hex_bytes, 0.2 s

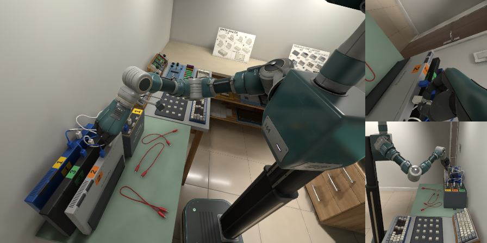R -175 469 376, -40 92 6, -16 -1 -99, 3, tips 16 35 125, 16 61 126, 7 45 64, -10 43 57, -22 41 52. Base. Camera 716, 11 68 73, 99 -16 0

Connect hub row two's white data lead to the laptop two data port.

7E880B7C08037AC7E9FFF8017F08017FF8108047F47F78218017F881A8037FA80C800800800
